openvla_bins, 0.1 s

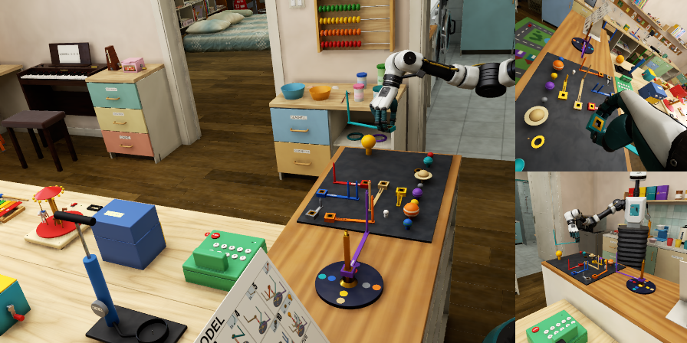R 460 -159 1685, 19 90 40, -73 40 -55, 26, tips 15 26 124, 23 67 125, 6 67 126, -10 41 57, -22 41 51. Base. Camera 894, -13 -88 -46

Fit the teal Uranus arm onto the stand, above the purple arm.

119 128 121 130 140 134 29 127 129 127 128 128 128 128 128 128 127 129 127 128 128 128 128 128 128
